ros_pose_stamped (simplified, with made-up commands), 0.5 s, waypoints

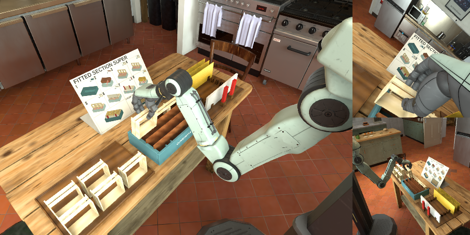R 515 333 242, 13 8 -99, 85 51 15, 28, tips 19 32 149, 31 79 150, 9 80 149, -13 50 69. Base. Camera -170 447 871, 68 -25 -69, -32 -95 2
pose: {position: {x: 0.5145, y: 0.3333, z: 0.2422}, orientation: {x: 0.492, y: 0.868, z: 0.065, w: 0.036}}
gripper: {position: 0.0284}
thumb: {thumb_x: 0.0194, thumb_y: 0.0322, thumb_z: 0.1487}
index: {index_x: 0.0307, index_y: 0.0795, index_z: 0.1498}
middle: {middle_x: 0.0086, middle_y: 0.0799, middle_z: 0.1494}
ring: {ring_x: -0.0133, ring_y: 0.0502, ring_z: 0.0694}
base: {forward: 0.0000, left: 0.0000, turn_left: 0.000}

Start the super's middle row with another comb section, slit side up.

pose: {position: {x: 0.5334, y: 0.2921, z: 0.2323}, orientation: {x: 0.494, y: 0.865, z: 0.072, w: 0.039}}
gripper: {position: 0.0133}
thumb: {thumb_x: 0.0196, thumb_y: 0.0382, thumb_z: 0.1478}
index: {index_x: 0.0299, index_y: 0.0768, index_z: 0.1497}
middle: {middle_x: 0.0085, middle_y: 0.0776, middle_z: 0.1486}
ring: {ring_x: -0.0133, ring_y: 0.0503, ring_z: 0.0693}
